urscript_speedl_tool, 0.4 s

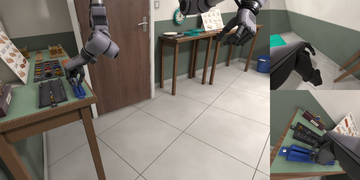R -292 296 666, -17 98 14, -98 -15 -11, 5, tips 15 32 124, 22 60 126, 5 43 73, -11 40 65, -27 37 58. L 303 140 585, -63 77 8, 3 -7 100, 32, tips 15 -14 109, 24 -79 111, 5 -43 74, -11 -40 66, -27 -38 59. Base. Camera 1197, -3 47 88, 100 6 0

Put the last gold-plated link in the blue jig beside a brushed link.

speedl(in_tool([0.004, 0.014, -0.042, 0.00, 0.00, 0.00]), a=5) # right
rq_move(242) # right
set_thumb([0.000, 0.008, -0.001]) # right
set_index([0.001, -0.003, -0.003]) # right
set_middle([0.000, 0.000, 0.003]) # right
set_ring([0.000, 0.000, 0.003]) # right
set_little([0.000, 0.000, 0.003]) # right
speedl(in_tool([0.000, 0.000, 0.000, 0.00, 0.00, 0.00]), a=5) # left
rq_move(169) # left
set_thumb([0.000, 0.000, 0.000]) # left
set_index([0.000, 0.000, 0.000]) # left
set_middle([0.000, 0.000, 0.000]) # left
set_ring([0.000, 0.000, 0.000]) # left
set_little([0.000, 0.000, 0.000]) # left
set_base([0.000, 0.000, 0.000])
